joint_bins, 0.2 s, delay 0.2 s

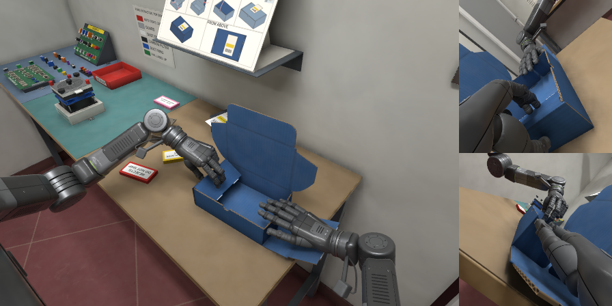R joints 58 38 -64 58 139 -71 -99, 525 -148 -6, 1 56 -83, -2 83 56, 31, tips 55 104 74, 26 145 95, 4 154 102, -17 144 98, -39 122 86. L joints 44 26 -25 83 86 -78 -63, 529 107 55, 14 -33 -93, -5 94 -34, 44, tips 15 -24 124, 24 -83 125, 6 -82 125, -10 -40 66, -21 -39 60. Torso joints 251. Base. Camera 121 -313 643, 59 49 -64, 62 -79 -3

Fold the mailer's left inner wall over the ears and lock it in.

128 128 128 127 128 128 128 71 128 128 128 128 128 128 128 128 128 128 128 128 127 129 127 127 128 128 127 128 128 126 102 128 127 128 128 127 128 128 128 128 128 128 128 128 128 128 128 128 128 128
